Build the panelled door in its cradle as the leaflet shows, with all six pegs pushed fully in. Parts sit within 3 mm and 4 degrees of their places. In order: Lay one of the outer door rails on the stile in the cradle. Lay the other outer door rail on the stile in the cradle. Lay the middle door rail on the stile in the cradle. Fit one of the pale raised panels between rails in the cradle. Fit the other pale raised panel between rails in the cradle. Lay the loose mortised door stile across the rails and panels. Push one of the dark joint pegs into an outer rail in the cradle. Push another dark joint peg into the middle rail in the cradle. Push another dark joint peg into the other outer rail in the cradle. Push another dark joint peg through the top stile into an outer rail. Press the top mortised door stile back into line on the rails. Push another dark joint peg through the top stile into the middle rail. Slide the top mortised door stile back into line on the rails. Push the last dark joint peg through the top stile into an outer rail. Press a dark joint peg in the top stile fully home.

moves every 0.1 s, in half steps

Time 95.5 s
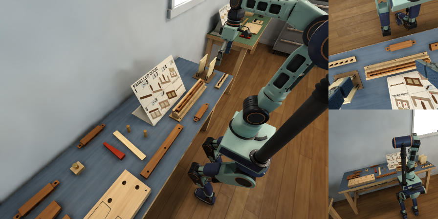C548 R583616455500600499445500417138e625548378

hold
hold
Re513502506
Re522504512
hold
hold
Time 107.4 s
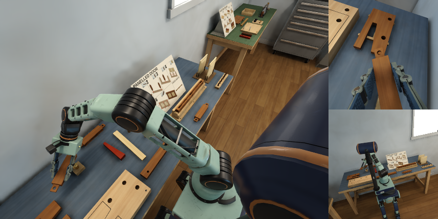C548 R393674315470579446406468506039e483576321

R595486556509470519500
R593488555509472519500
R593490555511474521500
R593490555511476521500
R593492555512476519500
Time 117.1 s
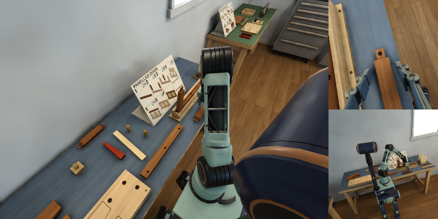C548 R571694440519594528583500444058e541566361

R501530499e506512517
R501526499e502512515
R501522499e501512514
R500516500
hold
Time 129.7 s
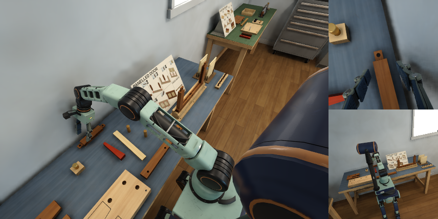C548 R388691374474594477416489553064e477597346

R503524500
R503534500
R503538500
R503534500
R500524500
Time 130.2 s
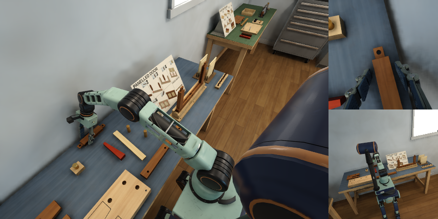C548 R389700374474594477416490554058e476600347

hold
R500502500
R500500500500500500460
R500500500500500500460
R500500500500500500460
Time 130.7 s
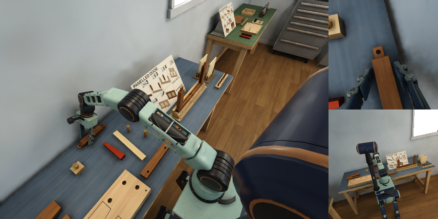C548 R389700374473594477416489554053e476600347

R500500500500500500460
R500500500500500500460
hold
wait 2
R500490500
R500474500
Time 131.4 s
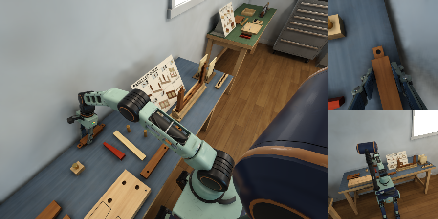C548 R389700374473594477416490554039e476600347

R501450501
R506434503501498501500
R520424508503496503500
R536424514504492504500
R555426520507488507500
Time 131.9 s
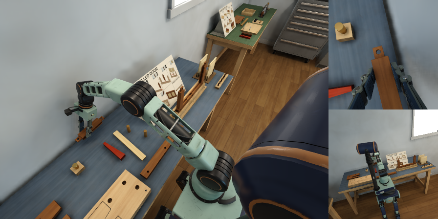C548 R393682376472593478415486551039e482588345

R569428525509486508500
R578428530510484509500
R579430532510484509500
R579432532512484508500
R581432533512484508500
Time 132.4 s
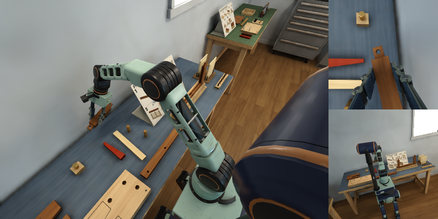C548 R413663384465592483411473537039e501569343

R579434534513482509500
R580436537513482509500
R581436539515482511500
R581438539515482511500
R583440540517482511500
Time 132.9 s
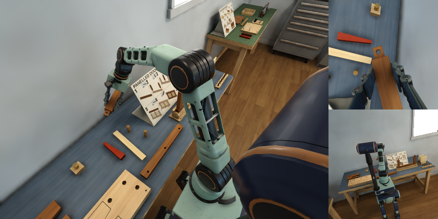C548 R433647393458590488410461519039e520557338

R583444543519482512500
R581448544519482512500
R584452547522482512500
R587456547522482512500
R586460548525482512500
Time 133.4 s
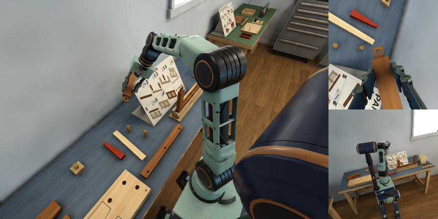C548 R456632406448586497415448495039e534552331

R589466551527482511500
R592470554527482511500
R592480554529482513500
R592488557532482513500
R593496555533484511500
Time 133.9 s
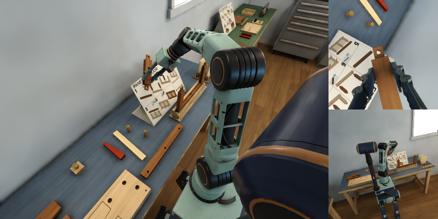C548 R483624422436576510426443464039e542550330

R595504556534484510500
R592512554536486508500
R592520554537486510500
R589530551537488510500
R589538551537490507500
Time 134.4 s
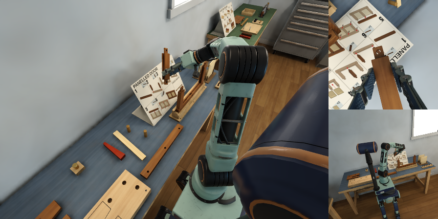C548 R506627435427565523437452439039e548553338

R586544546537492504500
R586550546537494504500
R580554543537494504500
R580560540536496503500
R578566539534498501500
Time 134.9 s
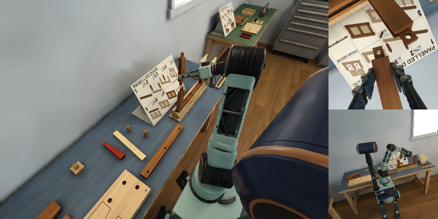C548 R532642449422548540445475421039e558561353

R575566536534498501500
R571568535533498500500
R564570528528500499500
R543566521520502499500
R525556512511502499500
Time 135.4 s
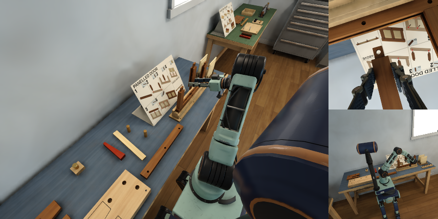C548 R549659457421536549446496416039e572576368

R513542506507500498500
R504526501
R500514497
hold
R500500500
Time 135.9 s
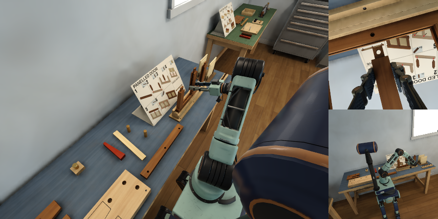C548 R551668459421534551446500416039e574580371

hold
hold
R503504500499502501500
R504510501
R504516501500502503500
R501516501501502501500
